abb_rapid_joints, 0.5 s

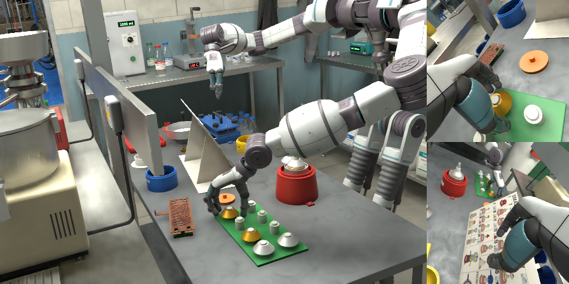R joints 50 66 -34 118 88 -69 -20, 571 -279 302, 0 0 -100, 50 86 0, 26, tips 22 26 153, 22 90 155, 9 54 92. L joints 81 44 -95 78 89 -31 -17, 776 206 36, 0 0 -100, -69 72 0, 69, tips 22 -13 154, 34 -103 155, 9 -103 155. Torso joints 543. Base. Camera 1265 1349 716, -35 -88 -34, -91 40 -9
T_ROB_R: MoveAbsJ [50.3,65.8,-33.6,117.8,88.1,-69.5,-20.4], vmax, fine, tool0;
T_ROB_R: g_MoveTo 26.3;
T_ROB_R: Set_thumb [21.7,25.5,153.5];
T_ROB_R: Set_index [22.2,90.1,154.8];
T_ROB_R: Set_middle [8.8,54.4,92.4];
T_ROB_L: MoveAbsJ [80.6,44.1,-94.6,77.9,88.6,-31.2,-16.8], vmax, fine, tool0;
T_ROB_L: g_MoveTo 69.2;
T_ROB_L: Set_thumb [21.6,-13.2,153.6];
T_ROB_L: Set_index [34.1,-102.9,154.9];
T_ROB_L: Set_middle [9.2,-102.9,154.9];
Set_torso [542.8];
Set_base [0.0,0.0,0.0];

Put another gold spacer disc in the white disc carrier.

T_ROB_R: g_MoveTo 26.7;
T_ROB_R: Set_index [21.8,90.4,155.2];
T_ROB_R: Set_middle [8.8,54.4,92.6];
T_ROB_L: MoveAbsJ [80.1,43.8,-94.5,77.4,88.4,-30.8,-17.1], vmax, fine, tool0;
T_ROB_L: g_MoveTo 60.8;
T_ROB_L: Set_thumb [21.6,-18.8,153.6];
T_ROB_L: Set_index [34.1,-97.9,154.9];
T_ROB_L: Set_middle [9.2,-98.4,154.9];
Set_base [-0.1,-0.1,0.0];
